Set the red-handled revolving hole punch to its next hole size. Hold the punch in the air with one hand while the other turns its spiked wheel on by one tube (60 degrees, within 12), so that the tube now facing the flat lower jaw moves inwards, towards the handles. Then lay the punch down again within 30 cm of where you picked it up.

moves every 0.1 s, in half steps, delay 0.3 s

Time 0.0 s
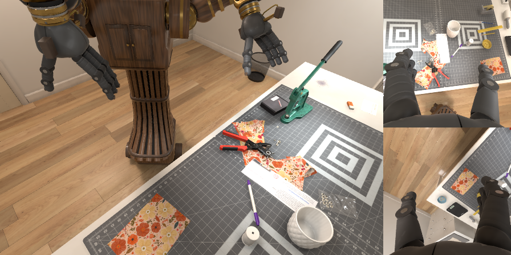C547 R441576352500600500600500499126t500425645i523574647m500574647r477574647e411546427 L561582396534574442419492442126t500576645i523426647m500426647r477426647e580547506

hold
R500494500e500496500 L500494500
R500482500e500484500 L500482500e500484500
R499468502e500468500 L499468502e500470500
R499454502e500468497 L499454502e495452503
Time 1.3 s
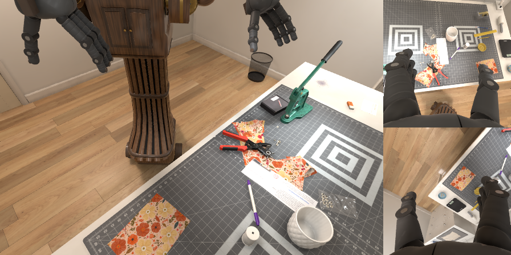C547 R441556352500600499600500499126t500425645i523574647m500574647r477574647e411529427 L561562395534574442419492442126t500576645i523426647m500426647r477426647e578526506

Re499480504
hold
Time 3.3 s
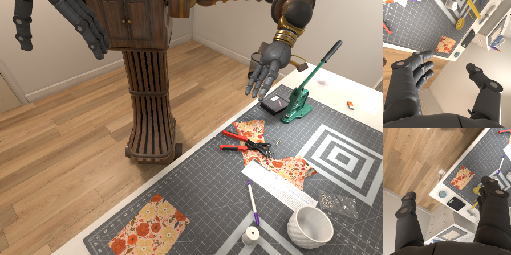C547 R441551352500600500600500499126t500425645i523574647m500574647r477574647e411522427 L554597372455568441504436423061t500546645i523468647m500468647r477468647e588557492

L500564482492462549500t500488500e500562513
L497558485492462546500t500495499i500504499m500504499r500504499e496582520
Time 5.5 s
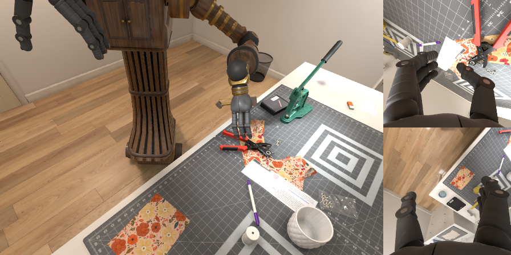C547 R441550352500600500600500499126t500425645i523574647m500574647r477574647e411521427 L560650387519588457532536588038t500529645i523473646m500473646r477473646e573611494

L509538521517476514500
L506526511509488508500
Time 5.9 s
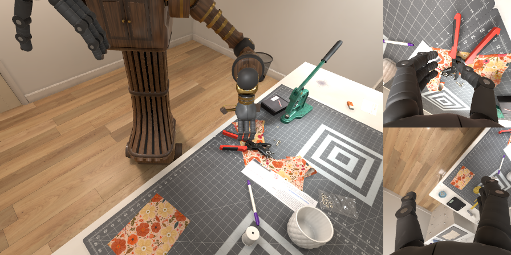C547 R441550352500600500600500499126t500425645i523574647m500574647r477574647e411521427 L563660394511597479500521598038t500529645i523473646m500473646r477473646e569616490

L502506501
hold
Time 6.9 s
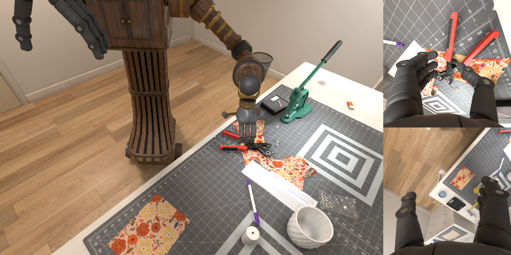C547 R441550352500600500600500499126t500425645i523574647m500574647r477574647e411521427 L564666395508598484497517599038t500529645i523473646m500473646r477473646e566619489

L501552496509500508500t500497500
L500538497t500495500i500504500m500504500r500504500
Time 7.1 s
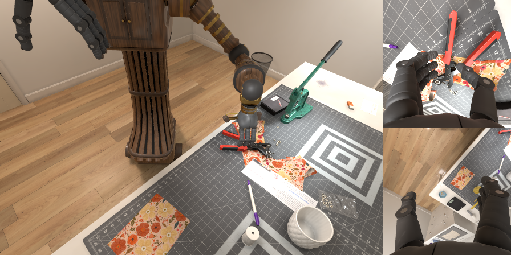C547 R441550352500600500600500499126t500425645i523574647m500574647r477574647e411521427 L564671394503600491496509600037t500528645i523474646m500474646r477474646e562622484

L500524500i500504500m500504500r500504500
L499512502t500499500i500501500m500501500r500501500
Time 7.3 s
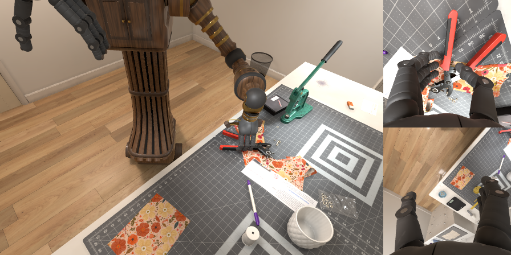C547 R441551352500600500600500499126t500425645i523574647m500574647r477574647e411521427 L564677393499600495496505600031t500525645i523476646m500476646r477476646e559625482

Lt500491497i500504499m500504499r500504499
Lt500499500i500502500m500502500r500502500
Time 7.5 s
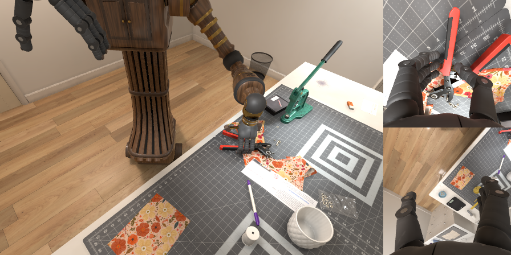C547 R441550352500600500600500499126t500425645i523574647m500574647r477574647e411521427 L564680393499600495496505600027t500523645i523478646m500478646r477478646e557626481

Lt500494498i500503499m500503499r500503499
Lt500500502i500502501m500502501r500502501
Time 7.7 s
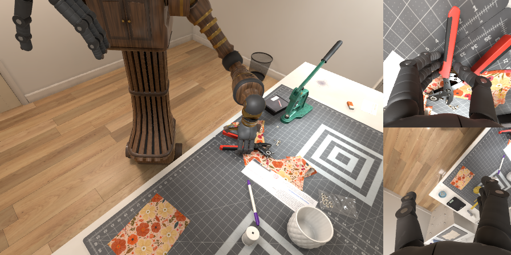C547 R441550352500600500600500499126t500425645i523574647m500574647r477574647e411521427 L564681393499600495496505600025t500521644i523479646m500479646r477479646e557626481

Lt500498501i500503501m500503501r500504501
Lt500498502i500503501m500503501
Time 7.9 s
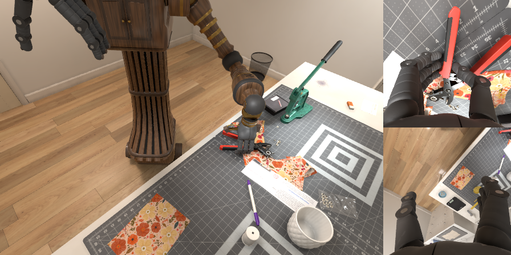C547 R441550352500600500600500499126t500425645i523574647m500574647r477574647e411521427 L564680393500600495496505600019t500518645i523482647m500482647r477482647e557626481

Lt500496500i500505500m500505500r500505500
Lt500495500i500506500m500506500r500500499
Lt500500499i500506500m500506500
Li500506500m500500499
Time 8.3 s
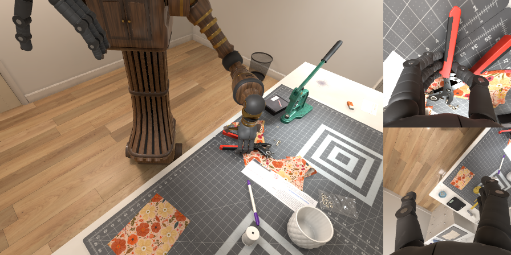C547 R441550352500600500600500499126t500425645i523574647m500574647r477574647e411521427 L564680393500600495496505600015t500517645i523484647m500484647r477483647e557626482

Lt500489495i500505497m500506497r500507498
Lt500478491i500508496m500510496r500512497
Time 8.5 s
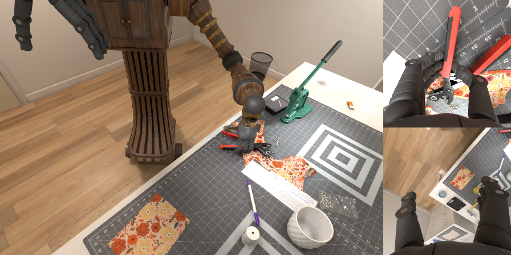C547 R441550352500600500600500499126t500425645i523574647m500574647r477574647e411521427 L564680393500600495496505600013t500516645i523487647m500486648r477483647e557626482

Lt500478490m500510496
Li500509496m500510496r500510497
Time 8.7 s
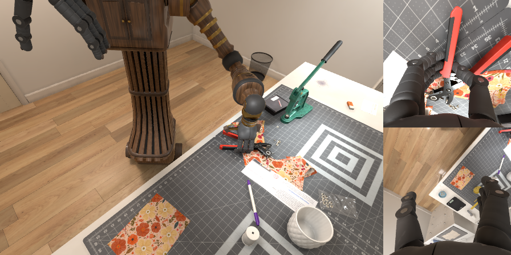C547 R441550352500600500600500499126t500425645i523574647m500574647r477574647e411521427 L564680393500600495496505600013t500517645i523489647m500487647r477484646e557626482

Li500510496m500511496r500511496
Lt500479491
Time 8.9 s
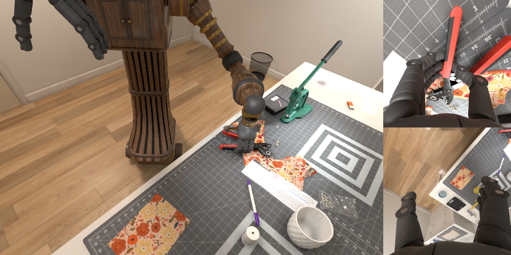C547 R441550352500600500600500499126t500425645i523574647m500574647r477574647e411521427 L564681393500600495496505600011t500515644i523488647m500487646r477485646e557626482

Lt500479490m500512496
Li500511496r500512496
Lt500478489i500511495m500512495
Lm500513495r500512495
L500496500t500477489i500512495r500513495
Lt500477488
Lt500476488
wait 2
R498502493498506499500t500508500i500492500m500492500r500492500 L499484502t500475486i500513494m500514494r500514494
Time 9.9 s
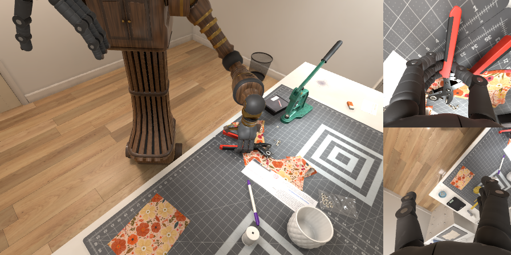C547 R441550352500600500600500499126t500425645i523574647m500574647r477574647e411521427 L564680393500600495496505600010t500515644i523488646m500487647r477485646e557626482

R497508485495514496500t500512500i500488500m500488500r500488500 L497468500t500474486m500515494r500515494
R495518469494524492500t500511500i500489500m500489500r500489500e492538482 L487444494500504500500
R493524459491536489500t500509499i500490499m500490499r500490499e488556471 L472422489497510497500
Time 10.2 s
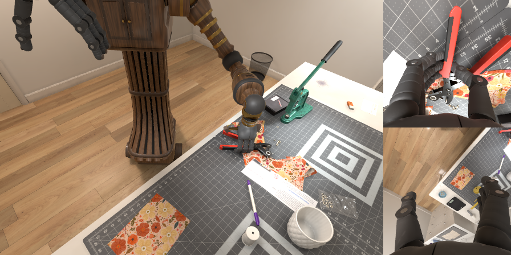C547 R441551352500600499600500497126t500426645i523572647m500572647r477572647e411523427 L564679393500600495496505600010t500515644i523488646m500487647r477485646e558626482

R488540450490548487500t500507499i500489499m500489499r500489499e485560471 L456420481492524493500
R484546444492556482500t500506500i500489500m500489500r500489500 L440430472488540490500
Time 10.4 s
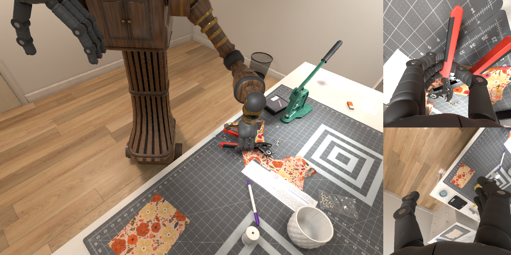C547 R441552348503600497599497489110t500435646i523562647m500562647r477562647e410525425 L563674393499600495497505600010t500515644i523488646m500487647r477485646e559625481

R483554446493560481500t500506500i500488500m500488500r500488500 L428446470485546487500
R481558452494560482500t500507500i500487500m500487500r500487500 L422456468486548485500
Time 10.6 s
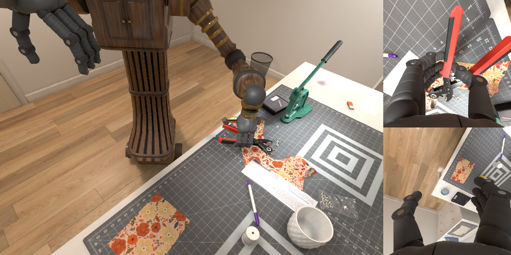C547 R440556343507599492595491471100t500439645i523556647m500556647r477556647e409532422 L558665391501600492506508600010t500515644i523488646m500487647r477485646e559624479

R481562457497560482500t500508500i500489500m500489500r500489500 L421468463489550485500
R479564463497560482500t500509500i500495500m500495500r500495500 L418476461490550487500
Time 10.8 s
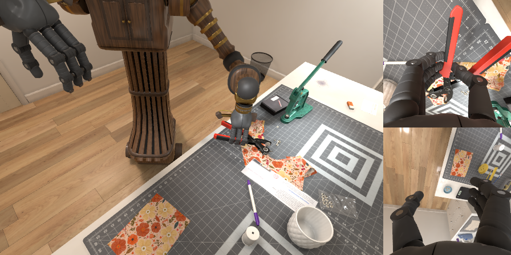C547 R438562337512599488585483451090t500442645i523550647m500550647r477550647e407539419 L551659387503599486524513596010t500515644i523488646m500487647r477485646e555627477

R479570472500560482500t500510499i500497500m500497500r500497500 L415482461492548488500
R480574477503560481500t500511499 L412486461493548486500
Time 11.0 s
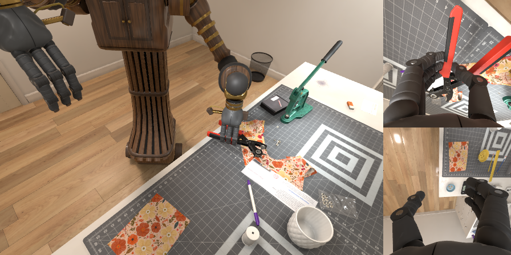C547 R436569332515597484571478433079t500446645i523542647m500542647r477542647e405548416 L542656383505598480542516589010t500515644i523488646m500487647r477485646e547632473

R479574482503560481500t500502500i500497500m500497500r500497500 L413490460493550486500
R478576489506560481500t500510499i500493499m500493499r500493499 L415492461495550488500
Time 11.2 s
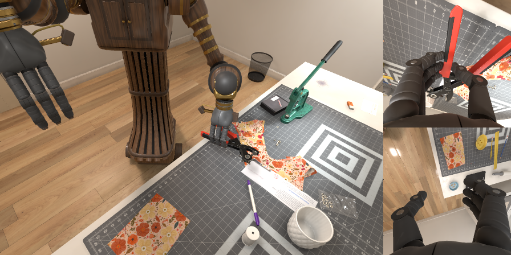C547 R434577328518596480552473419072t500451645i523540647m500540647r477540647e404558415 L533654378506597476559516579010t500515644i523488646m500487647r477485646e537636468

R481578494507558482500t500501500i500499500m500499500r500499500 L415494461495550488500
R484580500509558484500t500512499i500496500m500496500r500496500 L412496461495550488500
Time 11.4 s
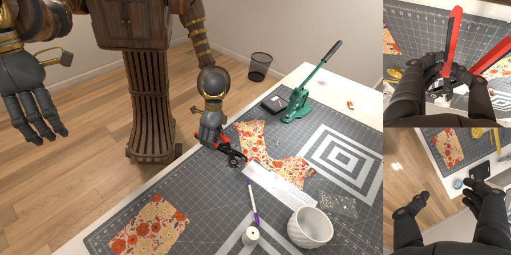C547 R432586326520595477529471409066t500455645i523539647m500539647r477539647e403567415 L523653374506596473573514566010t500515644i523488646m500487647r477485646e525639464

R485582505510558482500t500501500i500503500m500503500r500503500 L413498460496550489500
R485582508510558482500i500503500m500503500r500503500 L413498460498550490500
